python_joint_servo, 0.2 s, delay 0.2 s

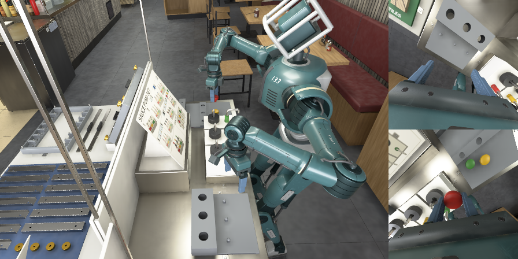R joints 107 46 -96 123 103 -89 100, 359 -152 235, 0 -1 -100, -40 -92 1, 40. L joints 112 91 -96 121 -82 105 -129, 323 411 251, 0 1 -100, 35 -94 -1, 90. Torso joints 424. Base. Camera 418 992 913, 4 -79 -61, -100 0 -6
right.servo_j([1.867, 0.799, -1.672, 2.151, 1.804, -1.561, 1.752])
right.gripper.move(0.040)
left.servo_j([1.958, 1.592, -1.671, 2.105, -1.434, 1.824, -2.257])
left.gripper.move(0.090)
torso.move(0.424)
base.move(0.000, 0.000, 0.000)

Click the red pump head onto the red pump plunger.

right.servo_j([1.882, 0.471, -1.617, 1.977, 1.864, -1.555, 1.910])
right.gripper.move(0.001)
left.servo_j([1.956, 1.594, -1.673, 2.106, -1.436, 1.821, -2.259])
torso.move(0.425)
